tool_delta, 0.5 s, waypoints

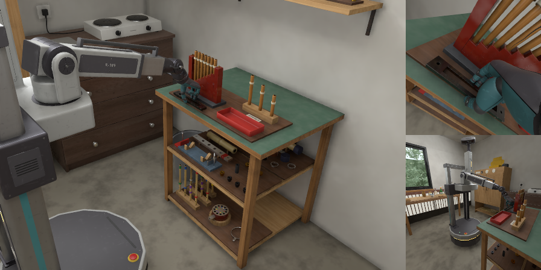R -36 803 1665, -1 100 -1, 75 2 66, 28, tips 16 25 122, 24 69 123, 5 69 123, -8 29 64, -17 31 57. Base. Camera 828, 2 52 86, 100 -4 0

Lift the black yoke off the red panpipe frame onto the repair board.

R500500497500500500504t500498499i500502500m500503500r500500499l501500500 B500500500
